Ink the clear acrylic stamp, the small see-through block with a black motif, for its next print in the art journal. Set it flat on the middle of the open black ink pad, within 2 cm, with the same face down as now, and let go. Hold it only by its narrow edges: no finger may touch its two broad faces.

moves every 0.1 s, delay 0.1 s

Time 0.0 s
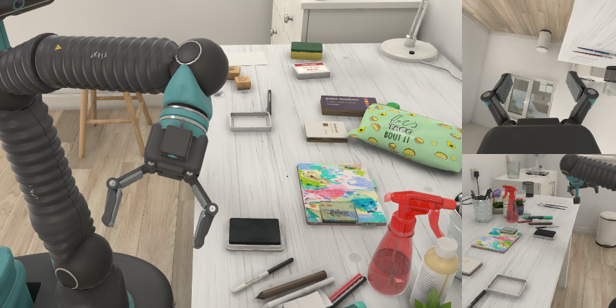C534 R478597348478558421597524491096e405586432

hold
R503500502501501498500
R507500506502502494500
R513501511503504489500
R518501516504506484500
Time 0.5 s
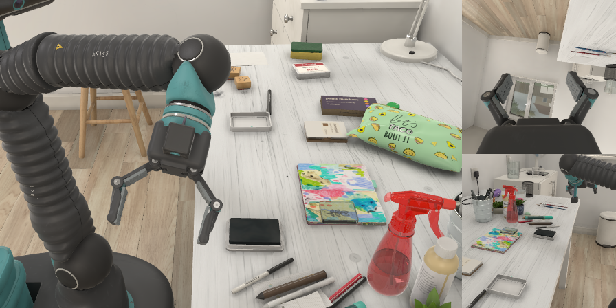C534 R481597351481561424598516488096e406586431

R523502520506508480500
R526503523508510477500
R529504525509511476500
R530505526510512476500
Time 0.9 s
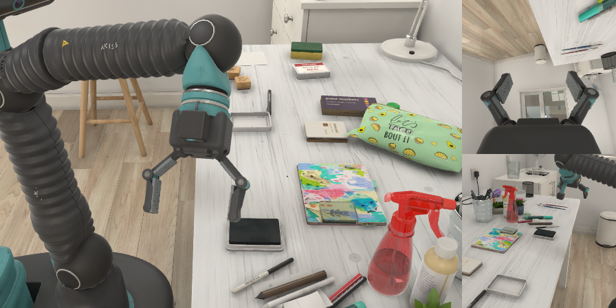C534 R490598359491572431597489476096e408586429

R529505525511513477500
R529505525513514478479
R529506526514515480500
R529506526514515480500
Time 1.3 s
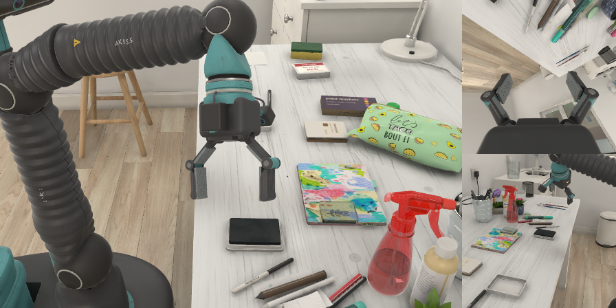C534 R504600372505584446579463450096e414585426

R529506525514516481500
R528506526515516482500
R529507526517516483500
R529508525518517485500
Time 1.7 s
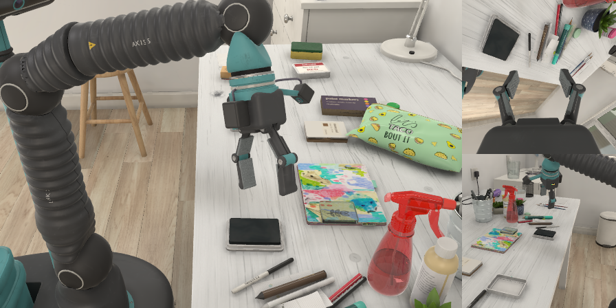C534 R515603381516590460556458429075e418585425

R529509525518518486500
R529510525518518487500
R528510525519518488500
R529511524520518490500
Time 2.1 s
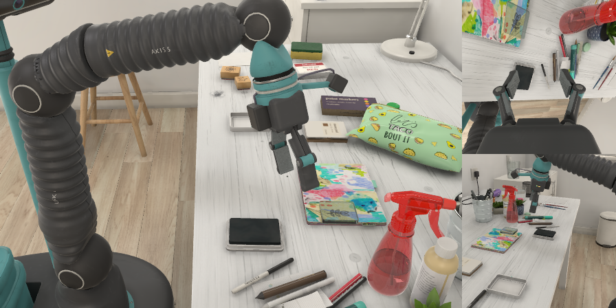C534 R529607394528594481522474406075e424585424

R526512521519517492500
R522512518516515493500
R518511513512511495500
R514511509508507497500
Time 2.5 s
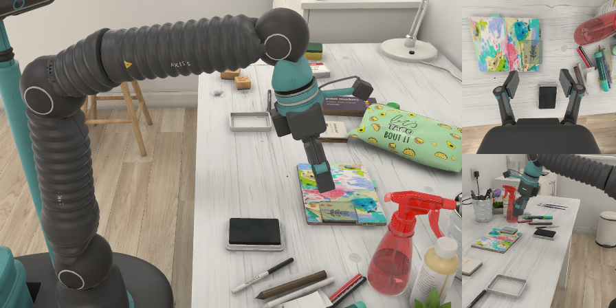C534 R539612401534594496499496400075e429585423

R509510505505503498500
R505507503
R503504501
R502502500500500500500
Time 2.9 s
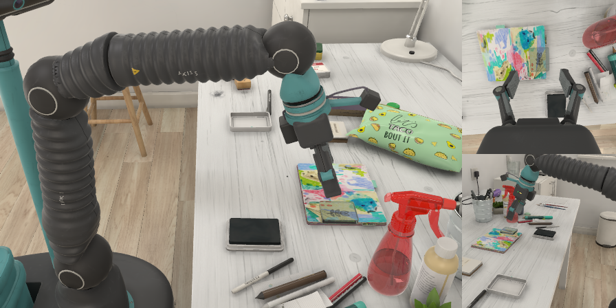C534 R542615403536593499496500400075e430585423

R500501500
hold
hold
R501502500
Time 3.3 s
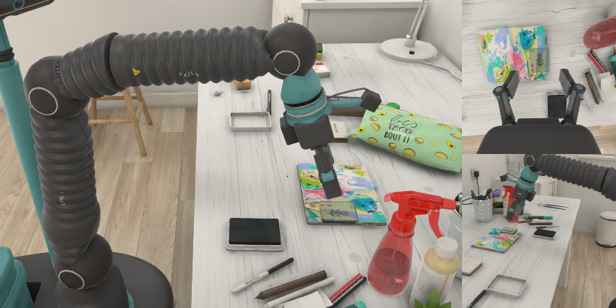C534 R542616403536593499496500400075e430585423

R503509499
R506518499500499500500
R509526499
R510529499500499500500
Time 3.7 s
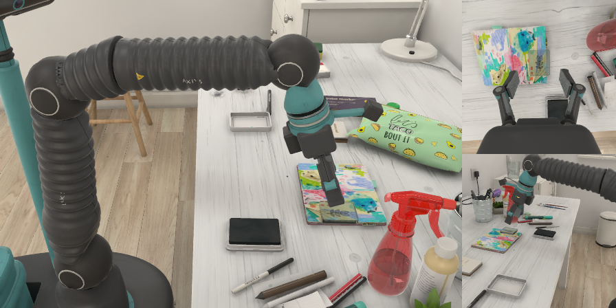C534 R545623403536593499497500400075e431585422

R509525499
R507518499
R505512500
R503506500
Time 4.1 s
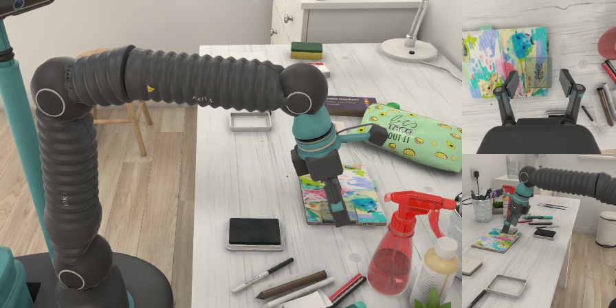C534 R548631402536593499498500400075e433585422

R501502500
R500501500
R499500500500500500465
R499500500
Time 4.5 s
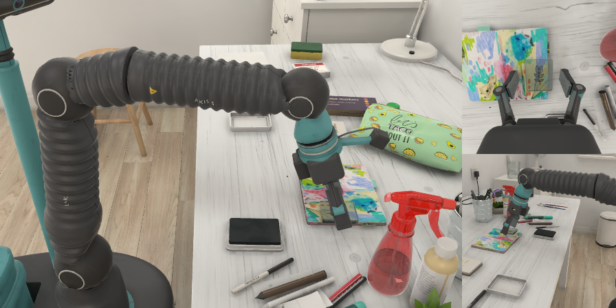C534 R548632402536593499498500400075e433585422

R500500500
hold
hold
hold
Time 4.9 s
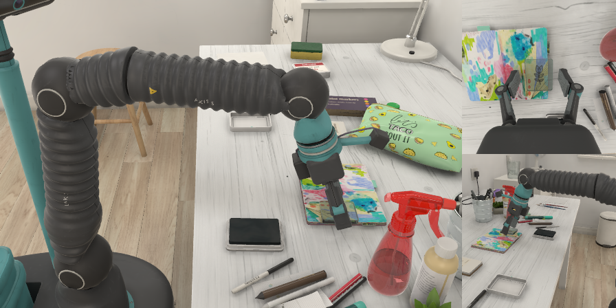C534 R548632402536593499498500400056e433585422

hold
hold
hold
hold
R499494500
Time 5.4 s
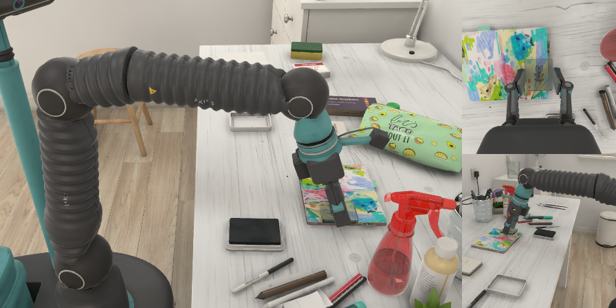C534 R548632402536593499498500400050e433585422

R496486499
R489479497
R482477494
R472479491
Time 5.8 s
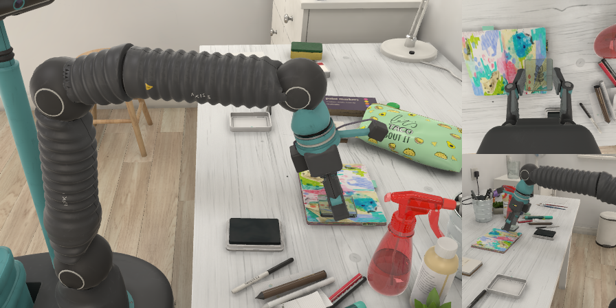C534 R545626401536593499498500400050e430585422

R463483489
R459489488
R458494488500501501500
R457501488
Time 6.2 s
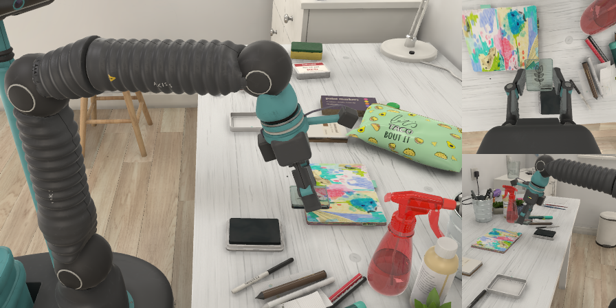C534 R531620398537593499498500400050e420585425

R459506488
R467511490
R476513493
R486513496
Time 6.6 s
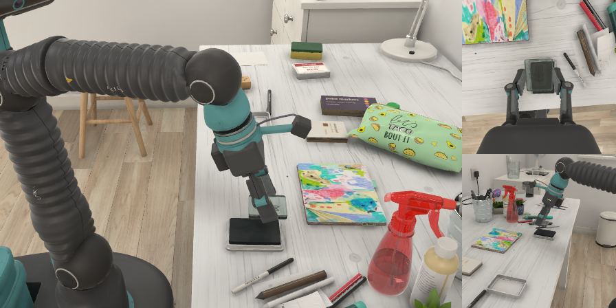C534 R513623392536593499497501400050e405586432

R494510498
R499506499
hold
R500501500
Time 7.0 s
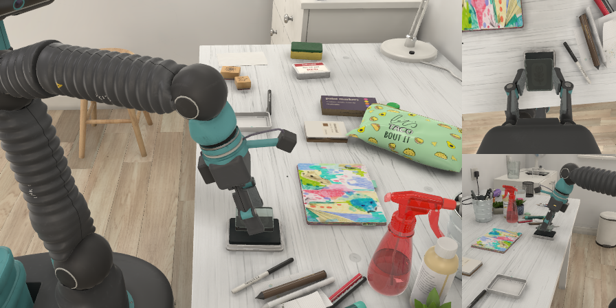C534 R511626392535593499497500400050e404586433

hold
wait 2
R500500500
R500502499
R500505499
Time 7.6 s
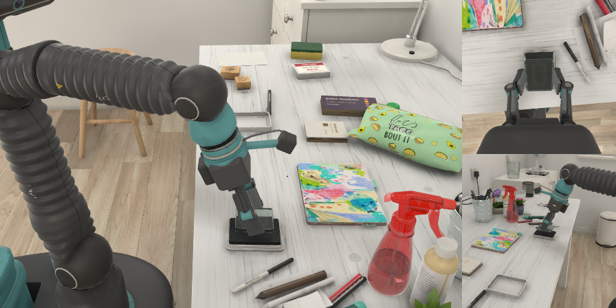C534 R511627392535593499497500400050e404586433

R500506499
R500505499
R500505499
R500505500
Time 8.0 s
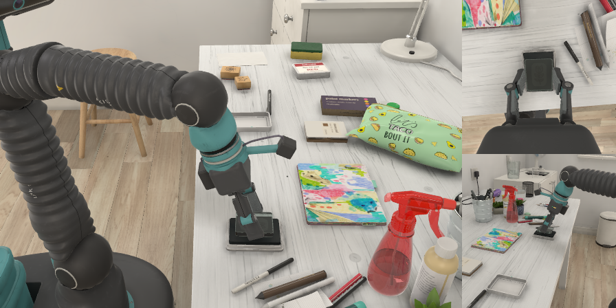C534 R511629391535593499497500400050e404587433

R500505500
R500504500
R500500500
hold
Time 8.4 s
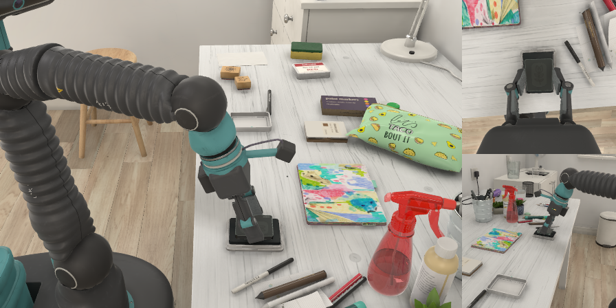C534 R511630391536593499497500400050e403587433

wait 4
R500500500500500500523
hold
hold
hold
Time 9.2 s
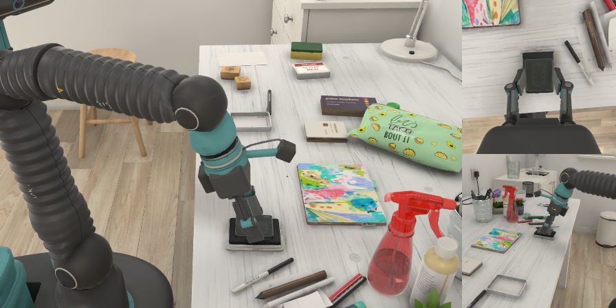C534 R511630391536593499497500400055e403587433

hold
hold
R500498500
R499490500
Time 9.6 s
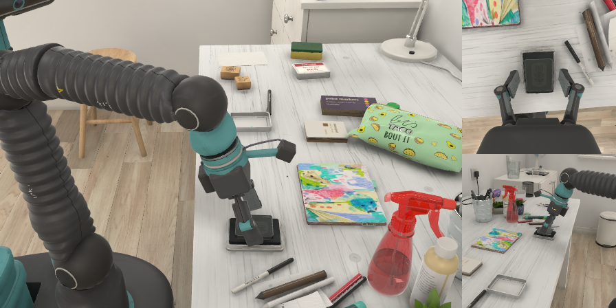C534 R511630391536593499497500400073e403587433

R497481500
R494469500
R490462500500500501500
R487460500500500502500
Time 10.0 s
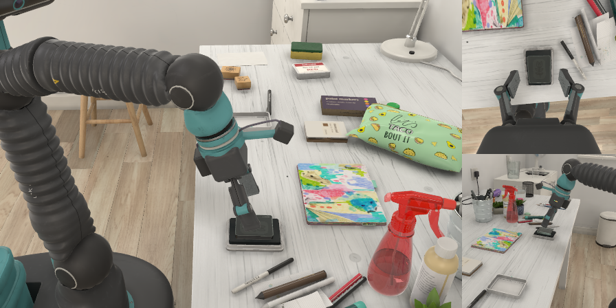C534 R508618391535594499497500400073e403587433

R487464500
R490473500500500501500
R494484500
R497493500500500501500
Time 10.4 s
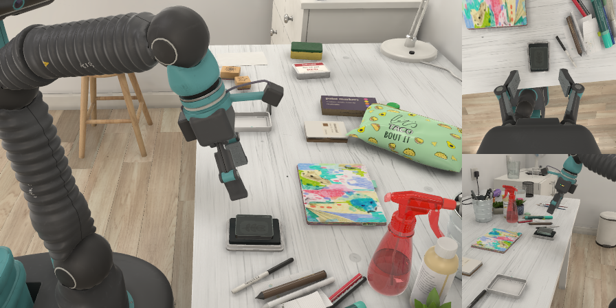C534 R504606391534594499497500400073e404586433

hold
hold
hold
hold
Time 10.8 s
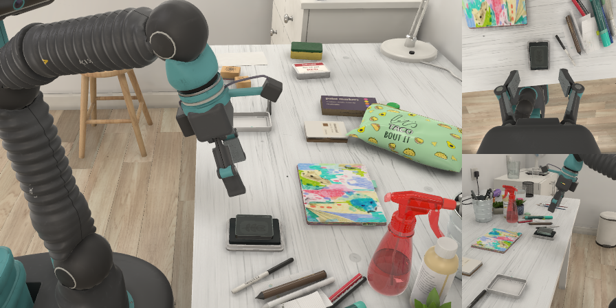C534 R503605391533594499497500400073e404586433

hold
hold
hold
hold
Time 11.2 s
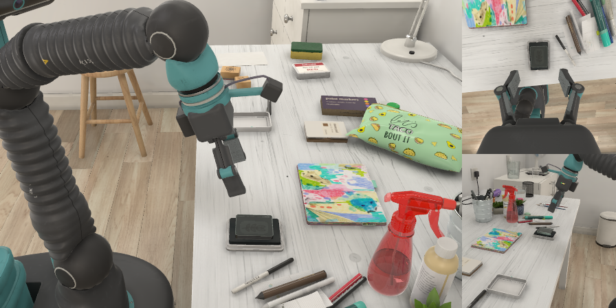C534 R503605391533594499497500400073e404586433

hold
hold
hold
hold
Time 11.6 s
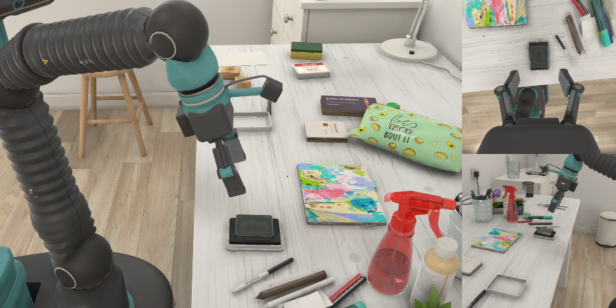C534 R503605391533594499497500400073e404586433

done
